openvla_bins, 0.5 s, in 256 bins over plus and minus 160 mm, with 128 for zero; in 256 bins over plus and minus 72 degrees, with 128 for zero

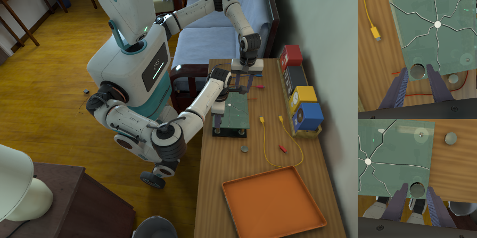R 175 8 898, 13 57 81, -20 81 -55, 41. L 311 -146 984, 12 58 81, -97 -9 21, 41. Base. Camera 861, -12 -57 -81

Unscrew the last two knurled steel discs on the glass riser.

128 128 128 141 188 212 82 128 128 128 141 187 211 81 128 128 128
